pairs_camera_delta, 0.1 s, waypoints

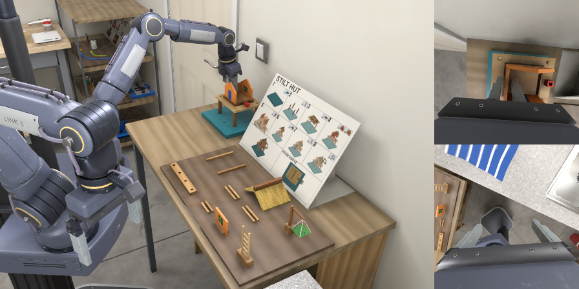R -190 164 718, 1 84 54, -55 45 -70, 110. L 68 -235 1650, 19 77 61, 46 48 -75, 20. Base. Camera 827, 0 -84 -54

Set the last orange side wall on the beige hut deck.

R: position x=+0 y=+0 z=+0 rotation rx=+0.0 ry=-0.4 rz=-0.2 | L: position x=+0 y=-1 z=+0 rotation rx=+0.0 ry=-0.6 rz=+0.1 | base forward=+0 left=+0 turn_left=-0.1
